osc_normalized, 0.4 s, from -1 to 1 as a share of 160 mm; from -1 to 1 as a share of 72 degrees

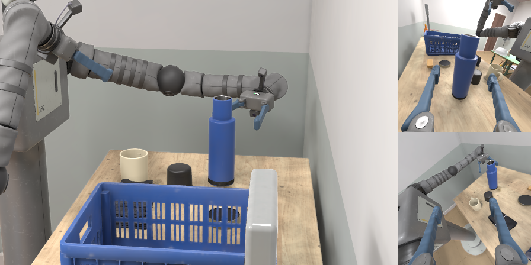R 300 -206 1298, 20 83 -53, 89 -38 -27, 124. L 622 138 1068, -34 -93 -17, -94 34 0, 124. Camera 880 -1697 1656, -19 93 -32, 98 20 0

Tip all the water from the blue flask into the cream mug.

[0.000, 0.000, 0.000, 0.000, 0.000, 0.000, -1.00, -0.086, -0.220, -0.037, 0.000, 0.000, 0.000, -0.69]
